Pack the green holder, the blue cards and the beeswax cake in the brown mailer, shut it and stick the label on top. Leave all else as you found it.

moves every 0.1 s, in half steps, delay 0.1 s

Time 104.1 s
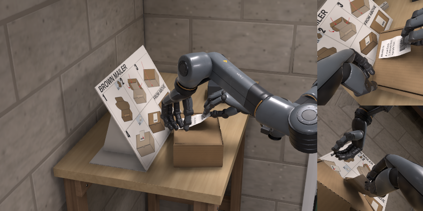C525 R539670586420554528445417503000t517541623i524553624m506553624r487550620e653673637 L516666560511598486560482422016t517470623i525438625m506437625r486437621e585631482

R507518498
hold
hold
hold
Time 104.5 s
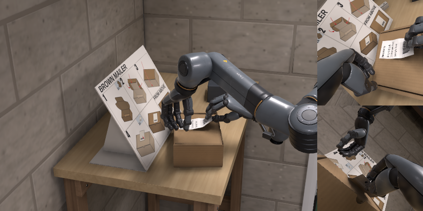C525 R540673585420554528445417503000t517541623i524553624m506553624r487550620e654673636 L516666560511598486560482422016t517470623i525438625m506437625r486437621e585631482

R501500502500498500500 L505502522
R501498502500496500500 L511506546
R501500504500496500500 L516508566
R501500504500496500500 L518508575
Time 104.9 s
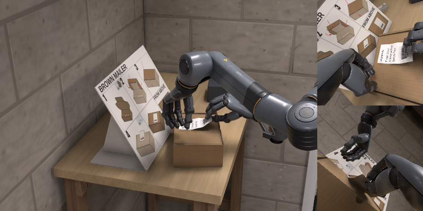C525 R540673586420554527445417501000t517541623i524553624m506553624r487550620e654672638 L518667568511598486560482422016t517470623i525438625m506437625r486437621e585631488

R501500504500494500500 L518512575
R501498502t502511496i499491496 L516516566
R501498502500498500500 L514522549
L510524534
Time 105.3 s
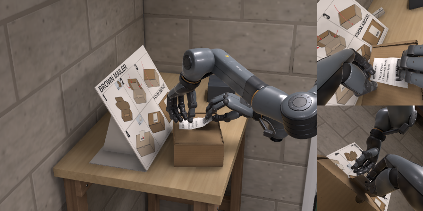C525 R540672586419554524445417500000t517541623i524553624m506553624r487550620e655671639 L522670582511598485560482422016t517470623i525438625m506437625r486437621e585630499

L506522518
R501500498 L502520507
L500518500
L500514500
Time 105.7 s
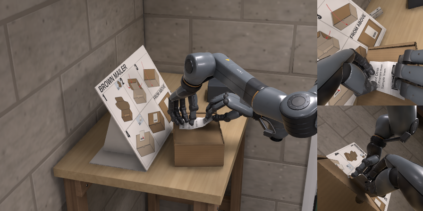C525 R540672587419554524445417500000t517541623i524553624m506553624r487550620e655671640 L522675585511598486560482422016t517470623i525438625m506437625r486437621e586632501

hold
Rt501509497i499494498m500497499 Li500499500
Rt500503499i500498499m500499499
Rt500499500i500501500m500501500r500501500 Lm500499500
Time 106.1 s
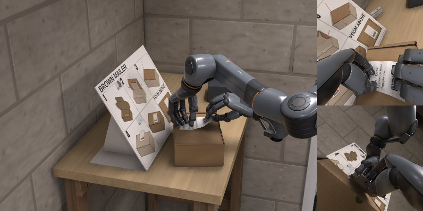C525 R540672586419554524445417500000t517541623i524553624m506554625r487550620e655671640 L522675585510598486560483422015t517470623i525438624m506438624r486437621e586632502

Rt500499500i500501500m500501500r500502500 Li500498501
Rt500498500i500502500m500502500r500503500
Rt500497500i500503500m500503500r500503500
Rt500494500i501505500m500506500r499507500 Li500497501
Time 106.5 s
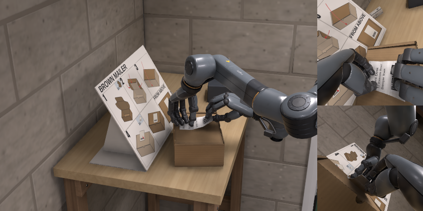C525 R540672586419554524445417500001t517539623i524556624m506556624r487553620e655671640 L522675585510598486560483422016t517470623i525438624m506437624r486437621e586632502

Rt500492500i500505500r499508501
Rt500492500m500504500r499507501
Ri500502500
Rt500496500 Li500496501
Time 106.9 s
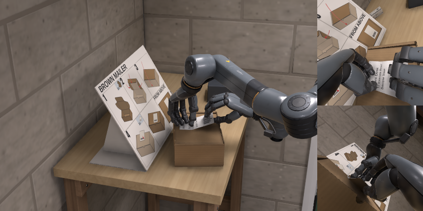C525 R540672586419554524445417500014t517530623i525560624m506561624r486561621e655671640 L522675585510598486560483422016t517470623i525438624m506437624r486437621e586632502

Rr500501500
Rt500499500
Rt499501501
Li500495501
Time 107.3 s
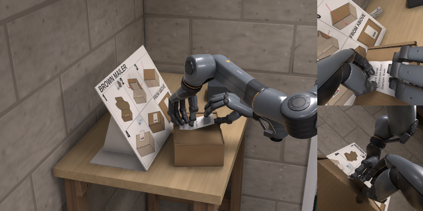C525 R540672586419554524445417500016t517528623i525561624m506561624r486562621e655671640 L522675585510598486560483422016t517470623i525438625m506437624r486437621e586632501

R502500501t499502500 L501506498
R516502500t500502500
R535500501t500502500
R558496499
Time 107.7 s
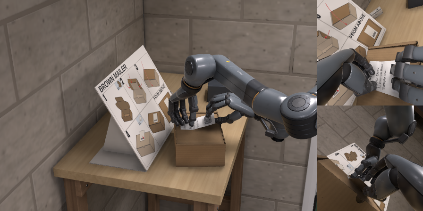C525 R543673586419554524445417500014t517531624i525561624m506561624r486562621e657671640 L522675585511598486560483422015t517470623i525439624m506437624r486437621e586632501

R569488503t499501500e546488522
R548470521e535480532 Li501493502
R516452541501500498500t499498499i500503500m500503500r500503500e520474536 L499504498
R495454559501502496500t499491499i501509500m500508500r499508500e515468539 L498496499
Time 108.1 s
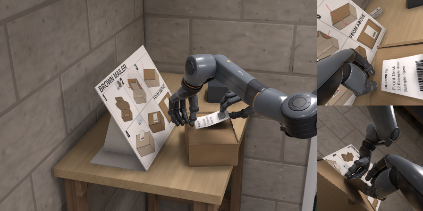C525 R553666591419554524444417499014t517531624i525561624m506562624r486562621e665668647 L523675584510598486560483422016t517470623i525437625m506437624r486437621e586632501

R490462572t500484499i501514500m500513500r499511500 L498486501499496498500t500503500i501491501m500497500r500496500
R492470579502502499500t500477499i502517501m500516500r499512500 L503484503497484497500t500509500i501486500m500491500r499491500
R496474580502502501500t501474498i502517500m500518500r499514501 L509488504497472495500t500514500i501489499m500486500r499486500
R496474578502502501500t501472497i502517500m500518500r499516501e525450538 L511492507496466493500t500512500m500488500r499488500
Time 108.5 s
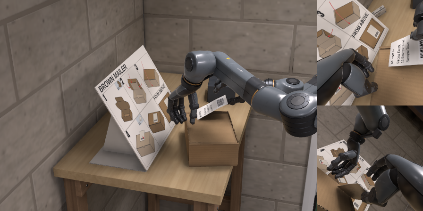C525 R551659607420555526443418499055t517508623i527580625m506580625r485577621e670658656 L523673585515598486568480429035t517477623i526424625m506429624r485429621e586631502

R495474575502502499500t501473496i502516500m500517500r498518500e523446537 L507492506496466493500
R500474572503502497500r499514499e527446532 L507494506496466493500
R506474564503504495500t500491498r499509499e528448528 L507496506496466493500
R514476549505504495500t500498500e523452523 L509494506496466493500
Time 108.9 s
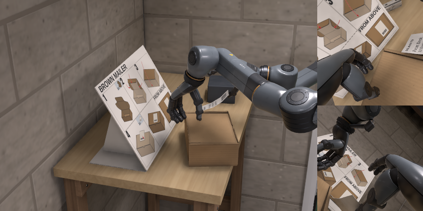C525 R551654622422556528441419499096t517483619i528596625m506596625r483595621e676647663 L525671587524596488582473449047t517484623i526421625m506422624r485421621e587630506

R516480533505504497500t500503502e521462516 L509494504495466495500e500488515
R510490517t500506502 L509494504495468495500
R502498507502502499500t500508502 L506498502497470495500
R500500500t500509502 L506510502499482496500
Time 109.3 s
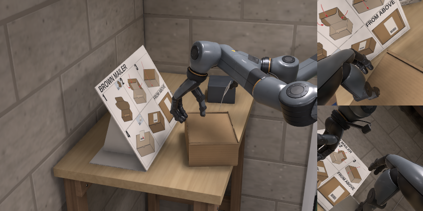C525 R553651627423557530440420498092t517488621i528596625m506597625r483597621e678641665 L527670588530595492591469472047t517485623i526421625m506422624r485421621e587628510

Rt499508502 L506524502
Rt499507502 L504528501
R500500500t499505501 L502524499
Rt500504501 L503520497507498498500i500499500
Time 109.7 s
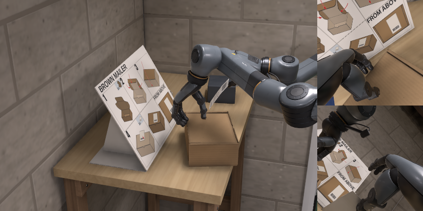C525 R554651627424557531440420497083t517496624i528596625m506597625r483597621e678641665 L527673588531595494591469474046t517485623i526423624m506422624r485421621e588630510

L503518497512496493500
L501516496515496491500i500498501
L503512497513496491500
L505496497508496494500
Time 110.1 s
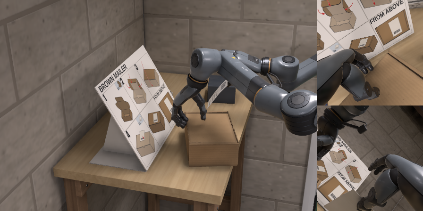C525 R553651627424557531440420497081t517499624i528596625m506597625r483597621e678641665 L527674588533594505591469474046t517485623i526424624m506422624r485421621e588633505

Rt500499499 L509480498i500496501
L535476499
Rt500498499 L559482497i500500499
Rt500498500 L550504497i500501499
